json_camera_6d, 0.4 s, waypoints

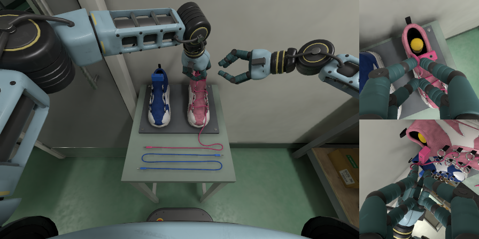R 149 -167 500, -81 -8 58, 0 99 13, 13, tips 19 -14 131, 19 14 131, -19 14 131, -19 -14 131. L 64 -170 562, 16 21 96, 93 31 -22, 1, tips 19 7 131, 19 -10 131, -19 -6 131, -19 5 132. Base. Head 0 55. Camera 1371, 0 -56 -83
{"right": {"position": [0.149, -0.167, 0.500], "rotation": [0.589, -0.108, 0.801, -0.001, 0.991, 0.134], "gripper": 0.013, "thumb": [0.019, -0.014, 0.131], "index": [0.019, 0.014, 0.131], "middle": [-0.019, 0.014, 0.131], "ring": [-0.019, -0.014, 0.131]}, "left": {"position": [0.064, -0.170, 0.562], "rotation": [0.342, -0.929, 0.144, 0.926, 0.307, -0.219], "gripper": 0.001, "thumb": [0.019, 0.007, 0.131], "index": [0.019, -0.010, 0.131], "middle": [-0.019, -0.006, 0.131], "ring": [-0.019, 0.005, 0.132]}, "base": [0.000, 0.000, 0.000], "head": [0.001, 0.959]}

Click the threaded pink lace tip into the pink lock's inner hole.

{"right": {"position": [0.149, -0.167, 0.501], "rotation": [0.589, -0.108, 0.801, -0.001, 0.991, 0.134], "gripper": 0.012, "thumb": [0.019, -0.014, 0.131], "index": [0.019, 0.014, 0.131], "middle": [-0.019, 0.014, 0.131], "ring": [-0.019, -0.014, 0.131]}, "left": {"position": [0.064, -0.165, 0.570], "rotation": [0.343, -0.927, 0.150, 0.926, 0.307, -0.220], "gripper": 0.000, "thumb": [0.019, -0.003, 0.126], "index": [0.019, 0.008, 0.122], "middle": [-0.019, 0.013, 0.122], "ring": [-0.019, -0.015, 0.121]}, "base": [0.000, 0.000, 0.000], "head": [0.001, 0.959]}
